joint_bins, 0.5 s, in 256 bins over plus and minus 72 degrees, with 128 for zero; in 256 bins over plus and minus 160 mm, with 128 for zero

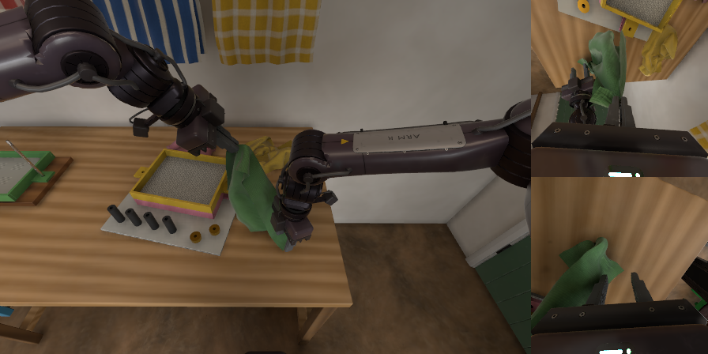R joints 99 25 -112 105 -65 7 57, 427 -49 46, -4 10 -99, -93 -38 0, 40. L joints 119 50 -100 112 -57 18 73, 512 70 287, 29 -50 -82, 96 8 29, 2. Torso joints 686. Base. Head 0 47. Camera 136 1 596, 68 0 -73, 0 -100 0

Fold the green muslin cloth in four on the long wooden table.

123 122 125 124 130 122 129 93 128 128 128 128 128 128 128 0 128 128 128 128 128 128
